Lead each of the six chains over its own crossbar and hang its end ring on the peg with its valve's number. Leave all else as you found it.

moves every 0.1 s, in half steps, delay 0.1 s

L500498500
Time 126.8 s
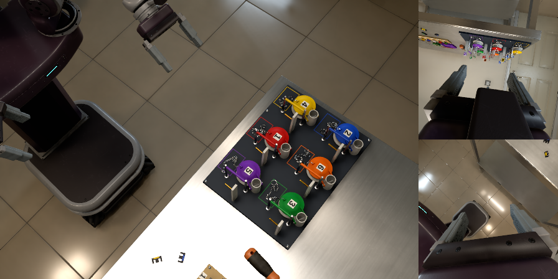C567 R378734353542590507523497403094e311639382 L471737408561549438571500570094e404647447

R498494499 L498494499
R498482499e500484500 L498482499e500484500
R498466499e500466500 L497466501e502466501
R499452502e499456502 L499452502e497454501
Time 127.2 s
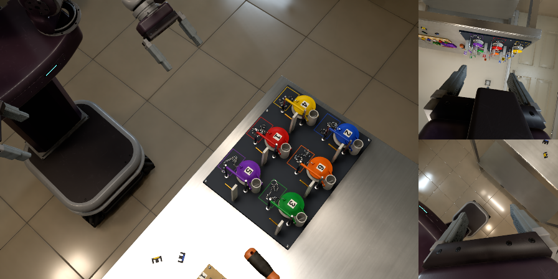C567 R378731352542590507523497403094e311638383 L471734408561549438571500570094e403646447

R499446502e495456504 L500446500e492452502
R500448500e496456502 L500448500e495454501
R498452499e499456502 L498452499e497456501
R498456499e500456500 L498456499e500456500
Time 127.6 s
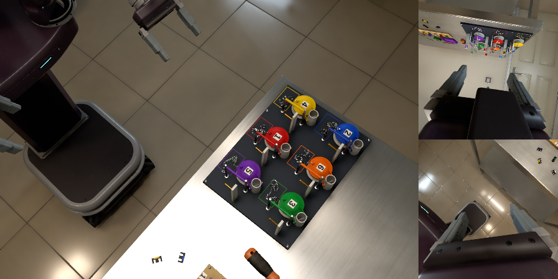C567 R378721353542590507523497403094e310628383 L471724408561549438571500570094e402636447

R500458500e501456498 L500456500e502456501
R500458500e501456498 L500458500e503458499
R500464500e505456496 L500462500e507460500
R498476499e509464494 L497474501e513470498
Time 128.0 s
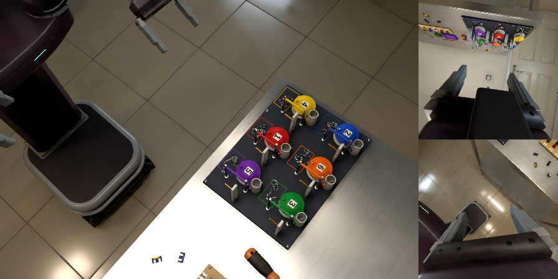C567 R378712353542590507523497403094e310619383 L471715408561549438571500570094e402627447

hold
hold
hold
hold
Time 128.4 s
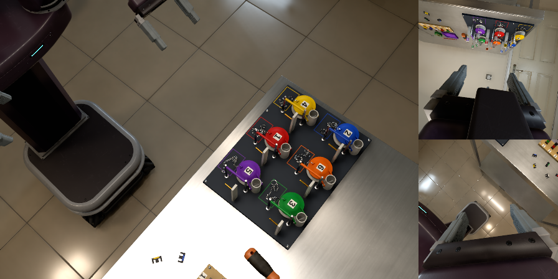C567 R378710352542590508523498403094e311615382 L471713408561549438571500570094e404623447

hold
B501501500
B507503500
B517506501
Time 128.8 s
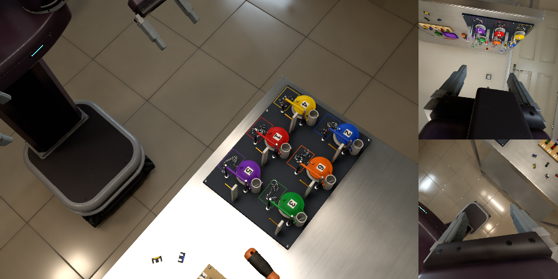C567 R378710352542590507523497403094e311615382 L471713408561549438571500570094e404623447

B528510501
L510504495 B537514501
B545517501
B552519502
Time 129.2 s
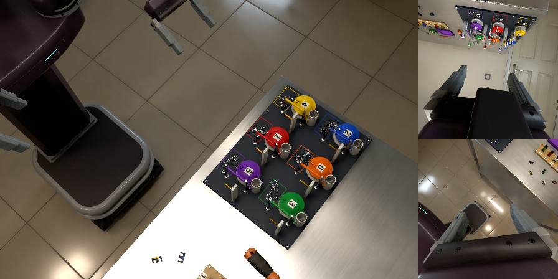C567 R390710348542590508523497403094e322615378 L484713403562549439571500571094e415623443

B558521502
R500498500 B562523502
B565524502
B565525503
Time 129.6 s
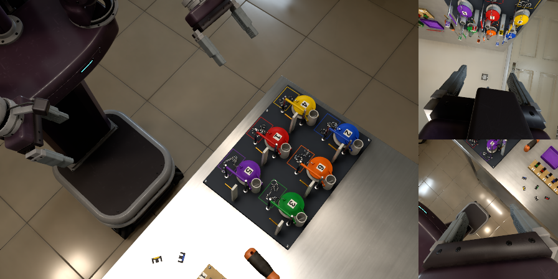C567 R415710338542590508523497403094e345615369 L508713395562549439570500571094e438623434

B564524503
B562523502
B557521502
B551519502
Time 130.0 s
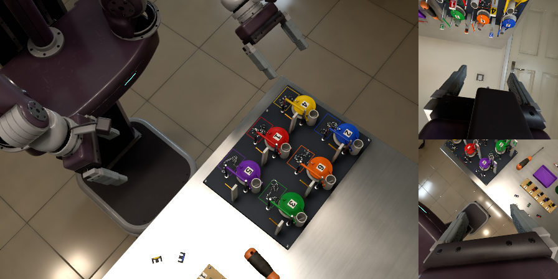C567 R443710328542590508524498403094e373615359 L536713385562549439570500572094e465623424

B544516501
B535513501
B525510501
B515506501
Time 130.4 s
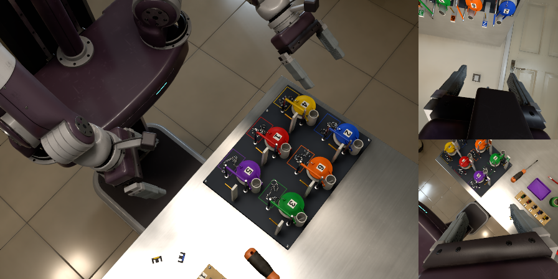C567 R461710322542590508525498403094e391615352 L553713379562550440570500572094e483623417

hold
hold
hold
hold
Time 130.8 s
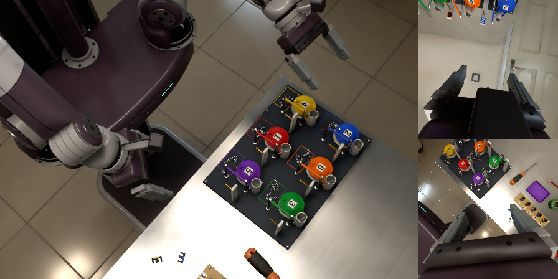C567 R463710322542590508525497403094e395615350 L555713379563549440570500572094e487623416

hold
hold
hold
hold
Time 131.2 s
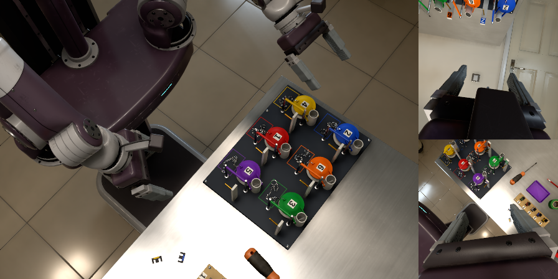C567 R463710321542590508525498403094e396615350 L555713379563549440569500572094e487623416

R497498498 L494502501497496505500
R498500496500502500500 L493506503493492515494
R498500496 L491514506488484526500
R498500496500502500500 L487520509485476535493
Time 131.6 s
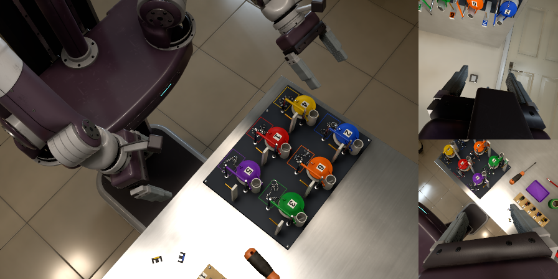C567 R463710321542590508524498403094e396615350 L554714379561552440566507575088e487623416

R496498495500502500500 L482526510481470545500
R497498493500502500500 L480528513478464550494
R497498493500504500500 L480528513478460553500
R497500493 L481528511481458552493
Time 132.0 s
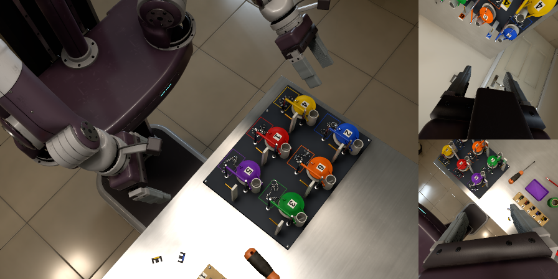C567 R462710320542590508522498403094e396615350 L551720382556563446540537584075e488622416

R495500492500504500500 L482528513482456550500
R495500492 L482528513483454549494e505502496
R495498492500504500500 L485528512484452547500e508504495
R495498492 L485528512485452545493e510502495
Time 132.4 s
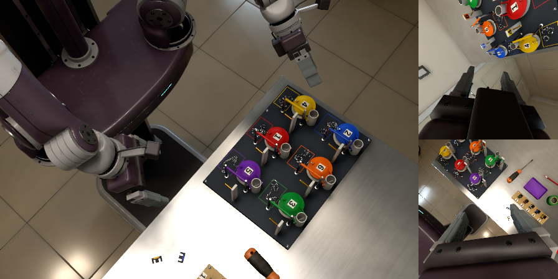C567 R462710318542590507520498402094e396615350 L547726384547575453495555583062e489621415

R495498492500504500500 L485528512488450545500e513502494
R495500492500504500500 L487528513491448544494e514502493
R494500491500504500500 L490528512492446542500e519504493
R494500491500504500500 L490530512493446541494
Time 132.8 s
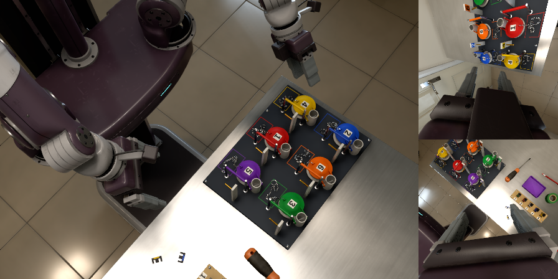C567 R461710317543590505517498402094e396615350 L545732387537585462449553567049e492622414

R495500492500504500500 L490530515495444537500
R495500492500504500500 L490532515498442537493
R495498492500504500500 L490532515500442533500e526512488
R494498491500504500500 L490532515501440532494e525516487
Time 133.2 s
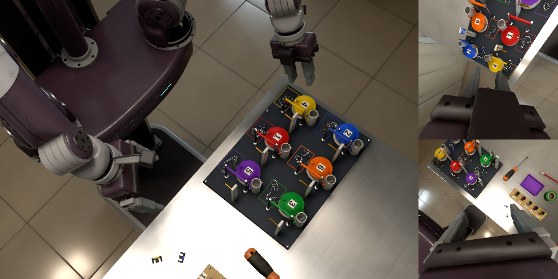C567 R460710315543590504514498401094e396614350 L543739390526592472414536537036e498623412

R494498491498504499500 L492532516503438528500e526516488
R493500493497504501500 L492532516504438527493e532516487
R494500494499504502500 L494534517505438525500e533518485
R495500492500504500500 L493534519509438523494e535520487
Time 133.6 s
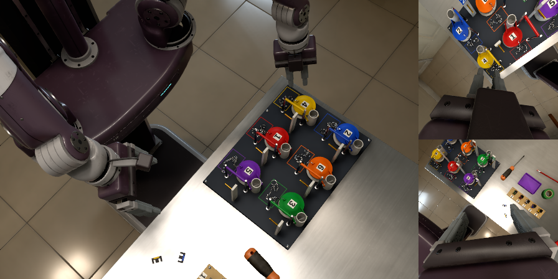C567 R459710314543590502511497401094e396614351 L542746393517597483401517496023e504626409

R495500492e499506502 L492534521510438518500e530522486
R493500493500504500500e498506503 L490536520509440513497e515512491
R494498494e498504503 L490536515504448505500e527524491
R494498494500502500500 L495532511498458496500e522522495
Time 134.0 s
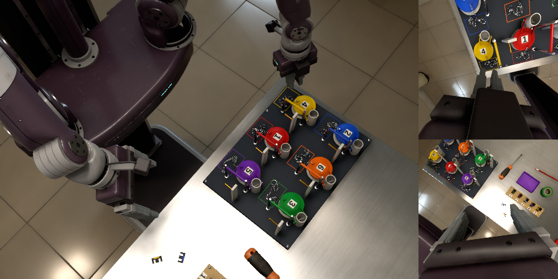C567 R458710312543590501509497400094e396615351 L541754397510599494411506456014e510631406

R496498495500502500500e501498498 L496530514498464492500
R495498497 L495528516498470489500
R495500497500502500500 L494524510497476486500
L488524507494482487500
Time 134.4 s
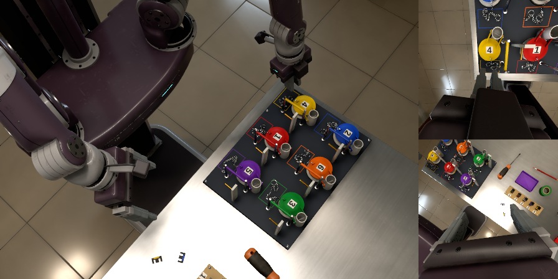C567 R458710311543590501508497400094e396615351 L541761399518598495424510435014e510637407

R496500500500502500500 L488522507494484487500
R497500498 L491520506493484488500
R496500495500502500500 L494518506495488490500
R497498493 L495512504497492493500
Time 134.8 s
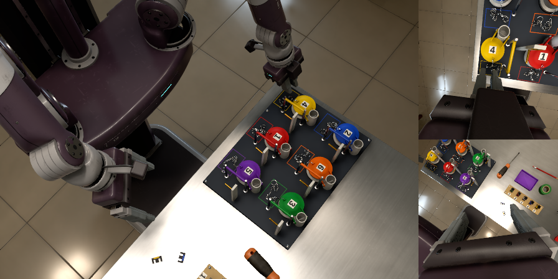C567 R457710310543590500506497400094e396615351 L540765401528596493434514426014e497646410

R497498493500504500500 L496506502
R496500495 L497502501498498499500
R497500498
hold
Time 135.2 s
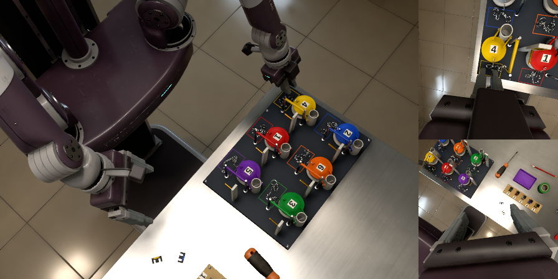C567 R456710309543590500504498400094e397615351 L539767401530595493436514424014e493649411

R498498499
hold
hold
L498502499497504501500
L493504500493508503503
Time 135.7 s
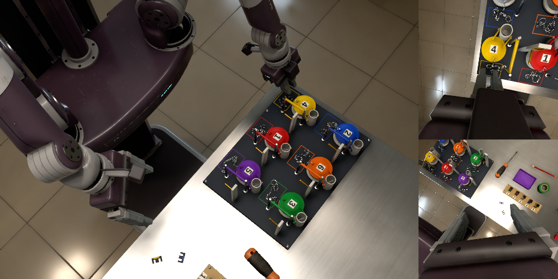C567 R456710309543590500504498400094e397615351 L539767401530595492436514424014e492649411

L490508501486512503500e496512517
Re499500502 L490512501480514501504e498516522
L490514501478516498500e503520525
Re500498500 L488512500475518494503e498524529
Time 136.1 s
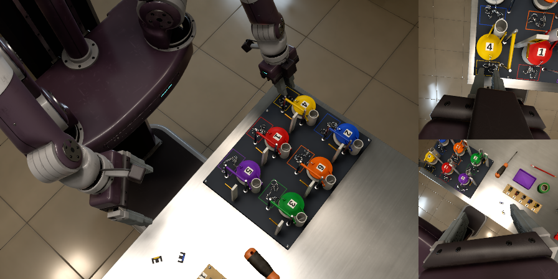C567 R456710309543590500504498400094e396615351 L537769401527594479429505429020e491652415

L487514499474518488500e501526532
L487516499476518485500e513526532
L489518498481514485500e523528527
L499520494486512489500e525526521
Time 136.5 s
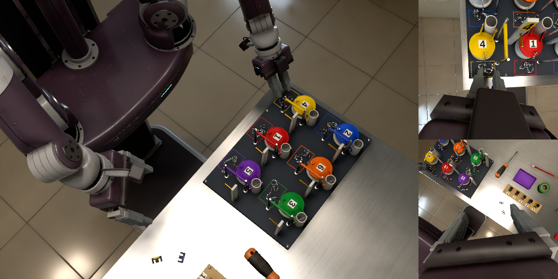C567 R456710309543590500504498400094e396615351 L535773401531586460421500439023e493657421

Re501496498 L502516494493508493500e520522510
L502512494e515512502
L500506496e512504500
Le508502498
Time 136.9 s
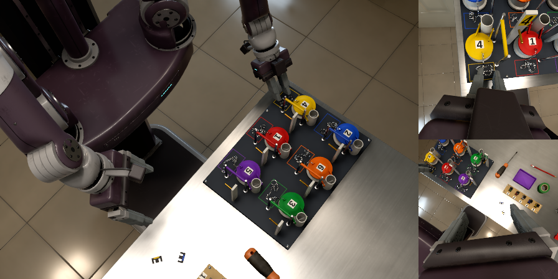C567 R456710309543590500504498400094e397615351 L535776400532583454418500442023e497661424

hold
L500500500500502500500
hold
hold
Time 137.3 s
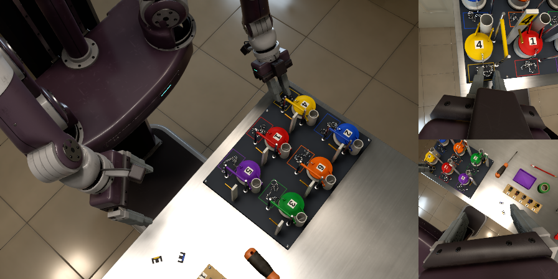C567 R456710309543590500504498400094e397614351 L535776400532583454418500443023e498662424

L498498499
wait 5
L498498499
hold
hold
L500502500500498500500
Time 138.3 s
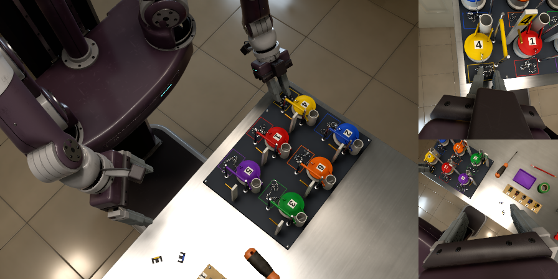C567 R456710309543590500504498400094e397614351 L535776400532583454418500443023e498662423

L502506501
L503508499e512506500
L502508497e517506499
L500508496e515506498
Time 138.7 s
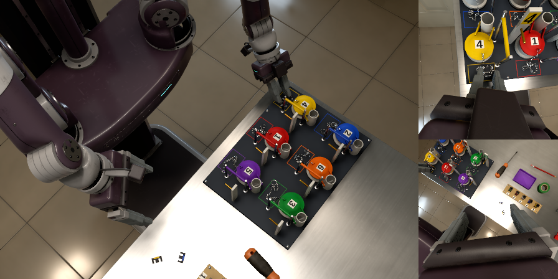C567 R456710309543590500504497400094e397614351 L536778400532583455418500442023e499663424

L502506497e511506498
L502504497e508504498
L501502498e508502498
Re498506503 Le507500500
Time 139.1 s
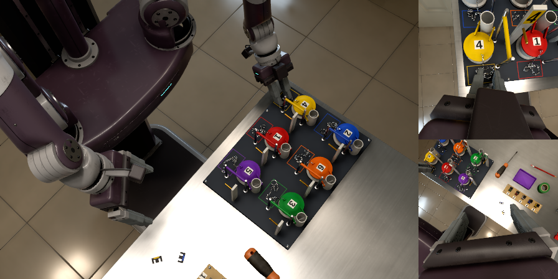C567 R456710309543590500504497400094e397614350 L536779399532583455418500442023e502664423

hold
hold
L498498499500500500477
L498500499
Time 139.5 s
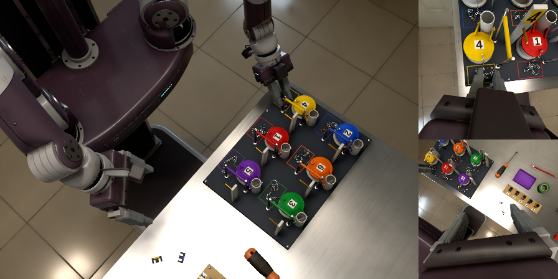C567 R456710309543590500504497400094e397615351 L536779399532583455418500442021e503664423

hold
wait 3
L499496502
L497490505500498500500e501490503
Re502498497 L494480510500494500500e501480506
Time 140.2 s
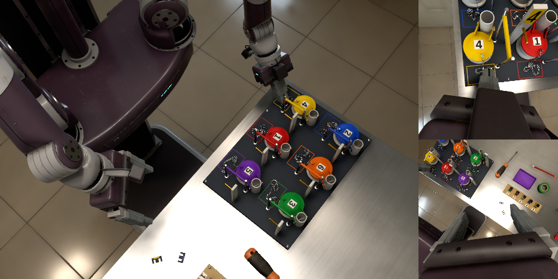C567 R456710309543590500504498400094e397615351 L536779399532583455418500442002e503664423

L492472512500492500500
L497462508502488501500
L502454501505482503500
Re500502500 L511448490507474504500e476446470
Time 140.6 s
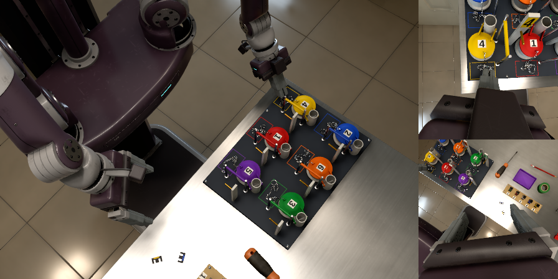C567 R456710309543590500504497400094e397614351 L535774401535583457422500437002e501658424

Re500504500 L522446481506470502500e479446463
Re498502503 L526442474506470499500e477448462
L527436472502468497500e467448467
Re502496497 L522432474497470493500e465450473
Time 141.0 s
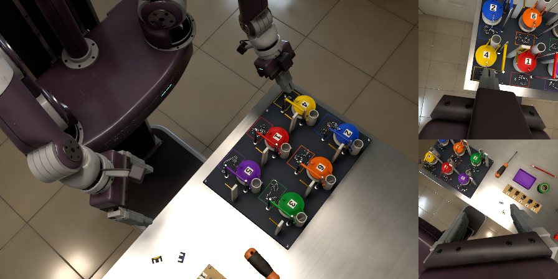C567 R456710309543590500504497400094e397615351 L539762398541585469437503423002e495646417

Re501500498 L516430475494474491500e464452482
Re499504502 L508436472494478491500e463460484
Re499504502 L499446468492482490500e466468486
L486468470492486490500e478480486
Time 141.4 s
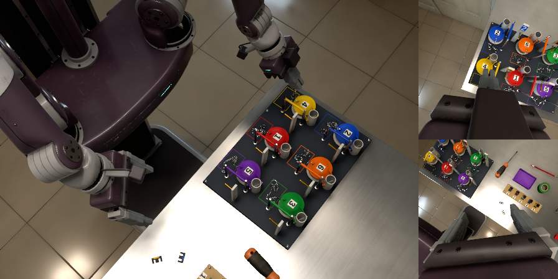C567 R456710309543590500504498400094e397614351 L542748392551582476454503411002e487636412

Re501500498 L478492474492490490500e497494482
L474514481493496493500e516506479
Re500502500 L472528484496502495500e532516476
L473536487498506499500e539522473
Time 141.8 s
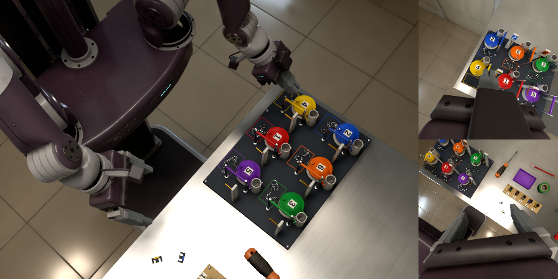C567 R456710309543590500504497400094e397614351 L538745386558578476461500408002e485634408

L475536487500508500500e539526473
L477530483500510500500e530526476
L479524482500510500500e517522480
L480516483498510499500e507516485
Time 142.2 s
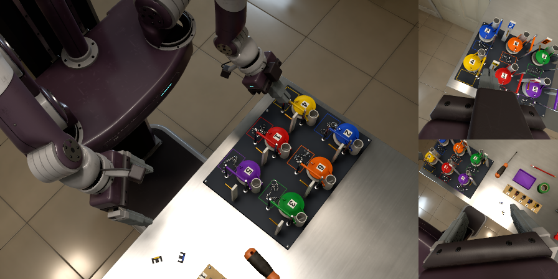C567 R456710309543590500504497400094e397614351 L533752383558577473456501410002e493639402

L484510485498508499500e502510489
L489504491499506502500e500504493
L494500494e500500496
L498500496500502500500
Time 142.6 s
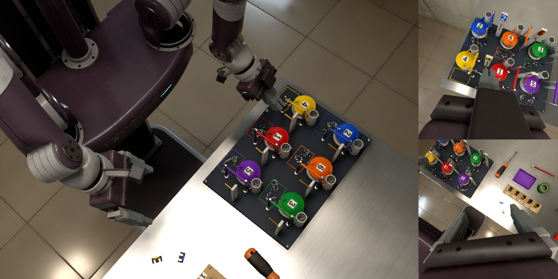C567 R456710309543590500504497400094e396615351 L530755380556577469451500413002e494642400

hold
hold
hold
hold
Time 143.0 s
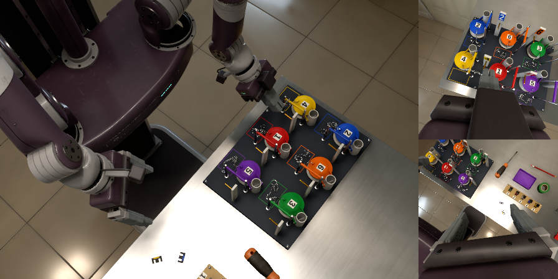C567 R456710309543590500504498400094e397615351 L530755379556577468450500413002e494642400

hold
hold
hold
hold
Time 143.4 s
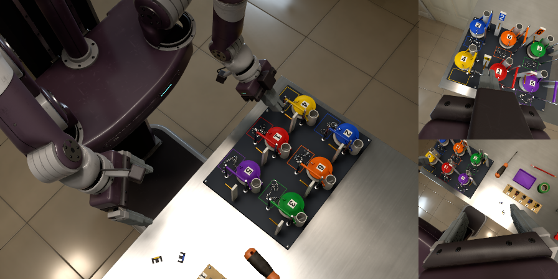C567 R456710309543590500504498400094e397615351 L530755379556577468450500413002e494642400

hold
hold
hold
hold
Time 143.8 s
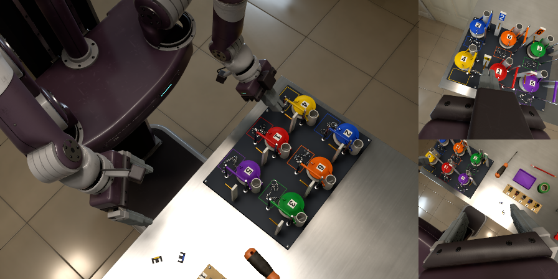C567 R456710309543590500504498400094e397615351 L530755379556577468450500413002e494642400

hold
L496498495500502500500
L495496490500504500500
L492494483500506500500
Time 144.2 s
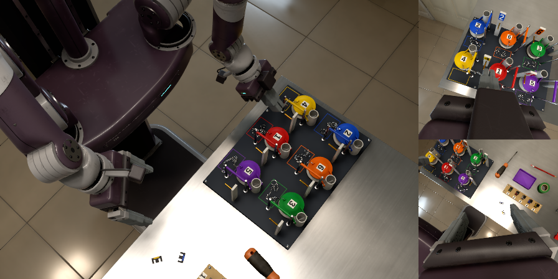C567 R456710309543590500504498400094e397615351 L530755379556577468450500413002e494642399

L491494477500510500500
L491496480
L494496487499506502500
hold
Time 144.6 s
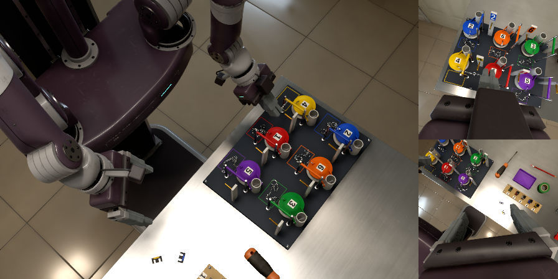C567 R456710309543590500504498400094e397615351 L528754375554577466446501416002e492641398

L498498499
hold
hold
hold
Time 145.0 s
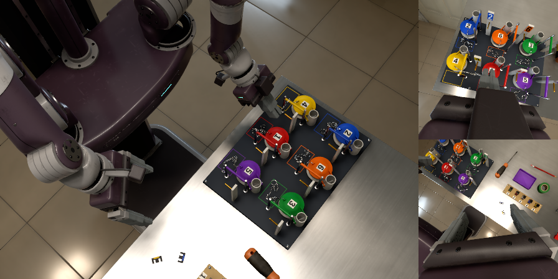C567 R456710309543590500504498400094e397615351 L528754374553577465445500417002e492641398

hold
hold
hold
hold
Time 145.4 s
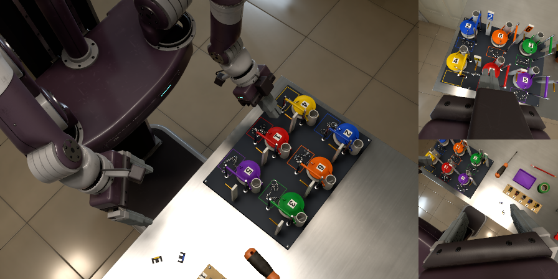C567 R456710309543590500504498400094e397615351 L528754374553577465445500417002e492641398

hold
hold
hold
hold
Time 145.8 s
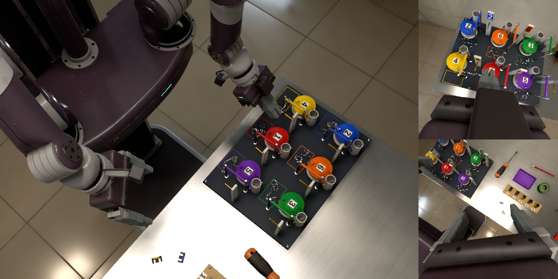C567 R456710309543590500504498400094e397615351 L528754374553577465445500417002e492641398

hold
hold
hold
hold
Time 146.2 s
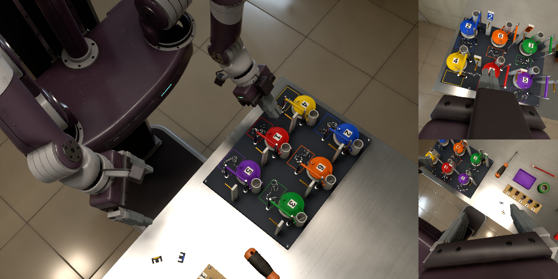C567 R456710309543590500504498400094e397615351 L528754374553577465445500417002e492641398

hold
hold
hold
hold
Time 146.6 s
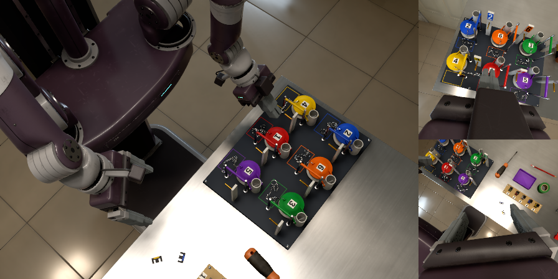C567 R456710309543590500504498400094e397615351 L528754374553577465445500417002e492641398

hold
hold
hold
hold
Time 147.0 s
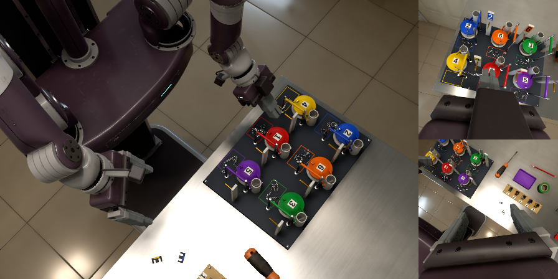C567 R456710309543590500504498400094e397615351 L528754374553577465445500417002e492641398

hold
hold
hold
hold
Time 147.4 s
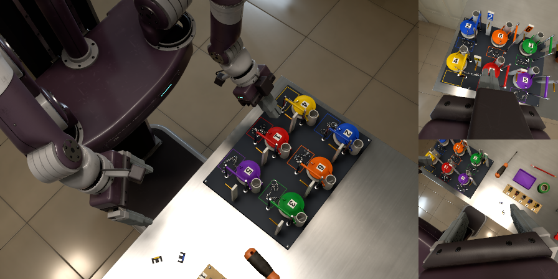C567 R456710309543590500504498400094e397615351 L528754374553577465445500417002e492641398

hold
hold
hold
hold
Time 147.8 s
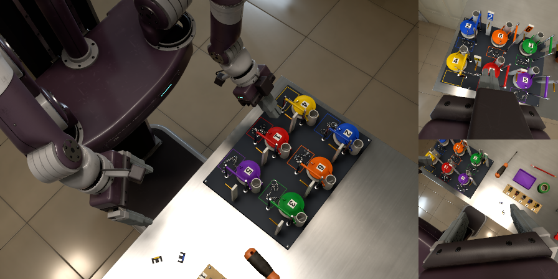C567 R456710309543590500504498400094e397615351 L528754374553577465445500417002e492641398

hold
hold
hold
hold
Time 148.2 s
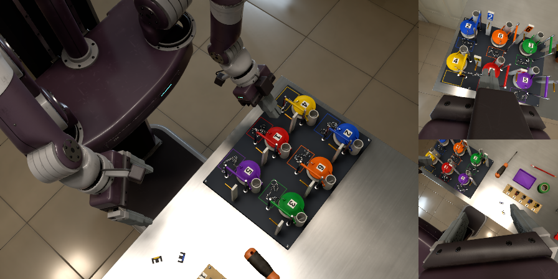C567 R456710309543590500504498400094e397615351 L528754374553577465445500417002e492641398

hold
hold
L501498498
L505498496
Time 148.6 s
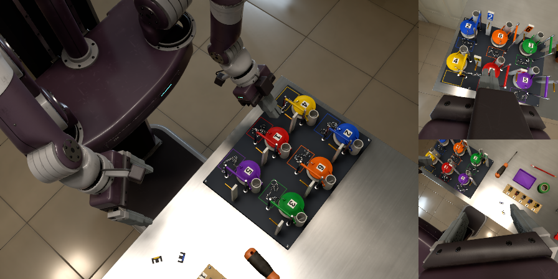C567 R456710309543590500504498400094e397615351 L528754374553577465445500417002e492641398

L509496494
L510494492
L508496495
L505498496
